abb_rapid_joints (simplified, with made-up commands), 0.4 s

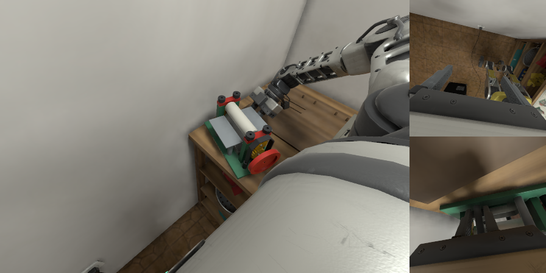R joints 76 78 -122 66 -20 62 -124, 358 -468 856, 19 65 -74, -96 28 -1, 26. L joints 11 110 12 135 -60 92 -134, 263 308 1148, 0 0 -100, 0 -100 0, 110. Torso joints 476. Base. Head -40 51. Camera 98 -49 1343, 48 -40 -78, -64 -77 0
T_ROB_R: MoveAbsJ [75.8,78.5,-122.4,65.6,-20.2,61.9,-124.2], v10, fine, tool0;
T_ROB_R: g_MoveTo 26.0;
T_ROB_L: MoveAbsJ [11.2,109.8,12.0,134.8,-59.6,92.1,-134.5], v10, fine, tool0;
T_ROB_L: g_MoveTo 110.0;
Set_torso [475.6];
Set_base [0.0,0.0,0.0];
Set_head [-40.0,50.9];

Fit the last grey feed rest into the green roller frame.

T_ROB_R: MoveAbsJ [81.8,84.5,-119.4,62.7,-27.5,72.4,-120.9], v200, fine, tool0;
Set_base [-0.2,0.0,0.0];
